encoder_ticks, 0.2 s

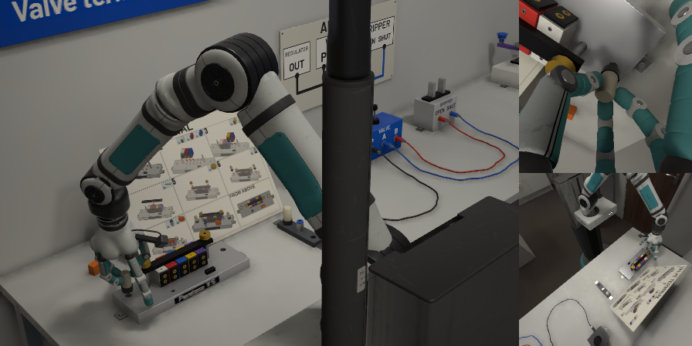R joints -17 33 103 -17 39 -39, 617 118 83, 17 -15 -97, 36 93 -8, 17, tips 0 -17 147, 89 -29 145, 10 13 147, -10 13 146, -89 -29 145. Torso joints 726. Base. Camera -527 703 935, 68 -57 -45, -66 -75 -3
1859,2419,3216,1851,2490,1600,17,0,-17,147,89,-29,145,10,13,147,-10,13,146,-89,-29,145,726,0,0,2048

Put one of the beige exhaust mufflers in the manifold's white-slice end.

1867,2426,3208,1878,2498,1570,1,0,-9,143,89,-29,145,6,6,143,-6,9,143,-90,-29,145,726,0,0,2048
